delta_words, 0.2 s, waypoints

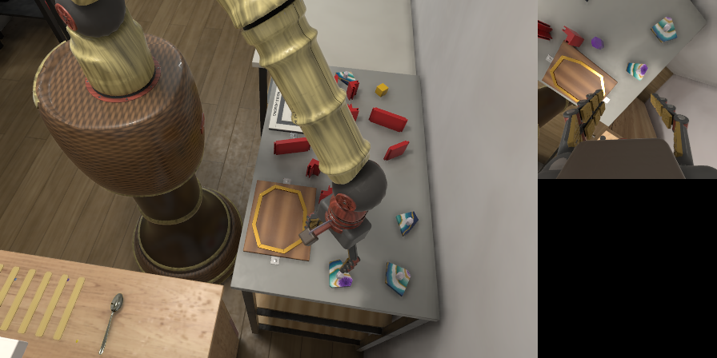R 136 756 275, -1 100 0, 55 1 -83, 93. Base. Camera 1792, 0 86 51, 100 0 0

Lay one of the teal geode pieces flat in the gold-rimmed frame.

R right 34 down 40 near 10 ccw 8 close 40 B500500500
